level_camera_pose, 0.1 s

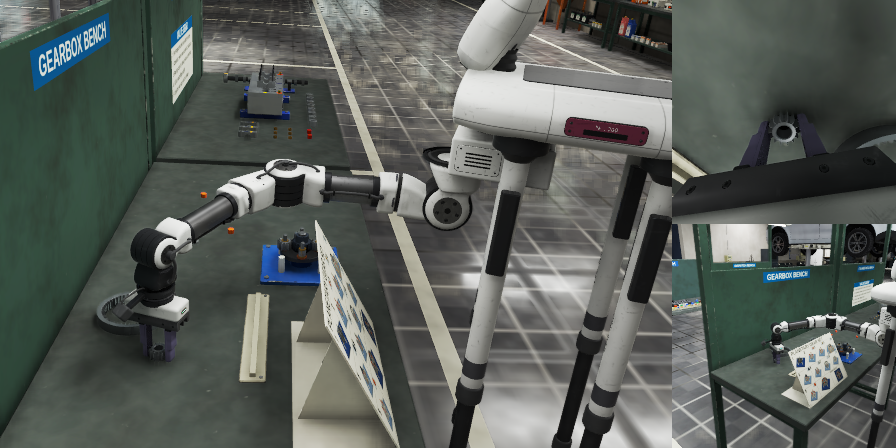R -290 773 1070, 0 100 1, -96 0 29, 37. Base. Camera 786, 3 41 91, 100 -7 0
R428693517500600501404500529037 B500500500

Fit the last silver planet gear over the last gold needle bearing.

R428684518500600501404500529031
